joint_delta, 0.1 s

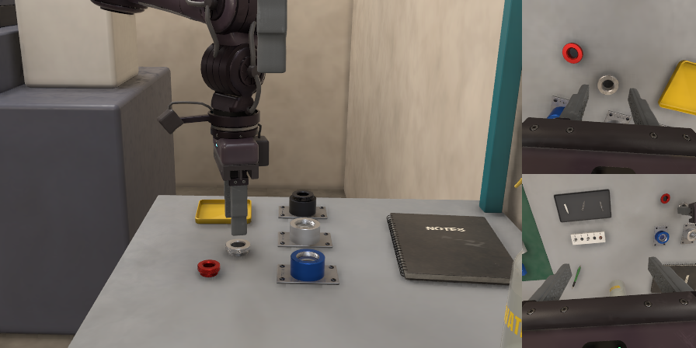R joints 133 4 -128 73 -72 50 152, 556 -58 1165, 0 0 -100, 0 100 0, 110. L joints 78 42 -88 90 -84 -9 150, 500 205 903, 0 0 -100, -22 98 0, 56. Torso joints 770. Camera 565 -561 1217, -4 95 -31, 100 4 0

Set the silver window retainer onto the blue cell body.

R502498499497499503498500 L512498474496518510499500 T498
